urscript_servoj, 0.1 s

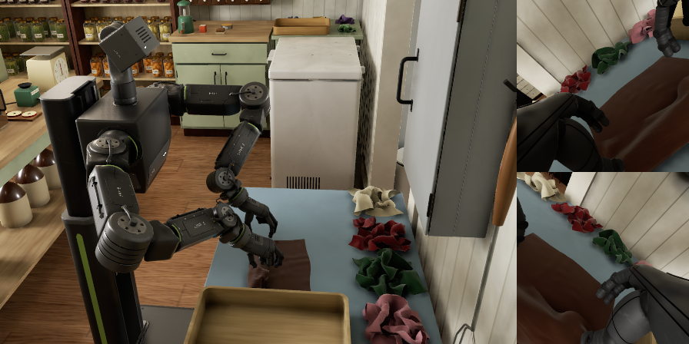R joints 79 67 -107 129 25 -51 83, 454 -196 828, 7 13 -99, 99 13 9, 44, tips 13 11 105, 20 67 105, 6 68 105, -8 34 55, -18 33 50. L joints 94 6 -124 117 35 -80 134, 424 -44 815, 11 -10 -99, -99 -5 -11, 43, tips 13 -12 105, 20 -67 105, 5 -67 106, -8 -34 56, -18 -33 50. Torso joints 670. Base. Camera 596 -1253 1675, -13 87 -47, 99 13 -3
servoj([1.3797, 1.1739, -1.8760, 2.2596, 0.4410, -0.8832, 1.4460]) # right
rq_move(116) # right
set_thumb([0.013, 0.011, 0.105]) # right
set_index([0.020, 0.067, 0.105]) # right
set_middle([0.006, 0.068, 0.105]) # right
set_ring([-0.008, 0.034, 0.055]) # right
set_little([-0.018, 0.033, 0.050]) # right
servoj([1.6354, 0.1099, -2.1560, 2.0494, 0.6174, -1.3964, 2.3349]) # left
rq_move(120) # left
set_thumb([0.013, -0.012, 0.105]) # left
set_index([0.020, -0.067, 0.105]) # left
set_middle([0.005, -0.067, 0.106]) # left
set_ring([-0.008, -0.034, 0.056]) # left
set_little([-0.018, -0.033, 0.050]) # left
set_torso([0.670])
set_base([0.000, 0.000, 0.0000])

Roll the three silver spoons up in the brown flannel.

servoj([1.2249, 1.2389, -1.8675, 2.3225, 0.0520, -0.8469, 1.6452]) # right
rq_move(115) # right
set_index([0.020, 0.068, 0.105]) # right
set_middle([0.005, 0.068, 0.105]) # right
set_little([-0.017, 0.033, 0.050]) # right
servoj([1.6425, 0.0359, -2.2318, 2.0600, 0.5592, -1.4373, 2.4452]) # left
rq_move(123) # left
set_ring([-0.008, -0.034, 0.055]) # left
set_little([-0.018, -0.033, 0.049]) # left
set_torso([0.672])
set_base([0.000, 0.000, -0.0003])
